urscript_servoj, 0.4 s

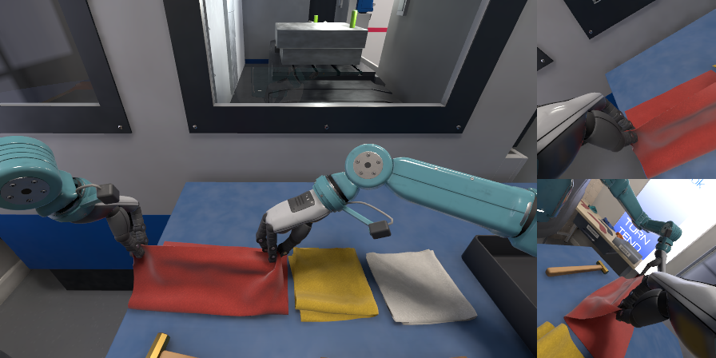R joints 92 33 -82 93 118 -55 -51, 497 -13 90, -4 24 -97, -14 96 25, 0, tips 16 43 125, 22 51 126, 4 49 125. L joints 93 63 -77 117 75 -75 63, 506 239 94, -24 -23 -94, -96 -6 26, 0, tips 17 -41 124, 21 -50 126, 5 -43 123. Torso joints 200. Base. Head 0 36. Camera 203 0 469, 81 0 -58, 0 -100 0
servoj([1.5986, 0.5766, -1.4296, 1.6151, 2.0604, -0.9565, -0.8936]) # right
rq_move(255) # right
set_thumb([0.016, 0.043, 0.125]) # right
set_index([0.022, 0.051, 0.126]) # right
set_middle([0.004, 0.049, 0.125]) # right
servoj([1.6262, 1.1031, -1.3462, 2.0378, 1.3049, -1.3049, 1.1039]) # left
rq_move(255) # left
set_thumb([0.017, -0.041, 0.124]) # left
set_index([0.021, -0.050, 0.126]) # left
set_middle([0.005, -0.043, 0.123]) # left
set_torso([0.200])
set_base([0.000, 0.000, 0.0000])
set_head([-0.0010, 0.6212])

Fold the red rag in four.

servoj([1.5669, 0.5044, -1.4281, 1.4409, 2.0440, -0.9905, -0.9714]) # right
set_thumb([0.018, 0.073, 0.109]) # right
set_index([0.019, 0.030, 0.116]) # right
set_middle([0.005, 0.041, 0.120]) # right
servoj([1.5820, 1.0174, -1.3793, 1.9452, 1.1644, -1.2701, 1.1497]) # left
set_thumb([0.019, -0.070, 0.109]) # left
set_index([0.019, -0.029, 0.115]) # left
set_middle([0.005, -0.037, 0.119]) # left
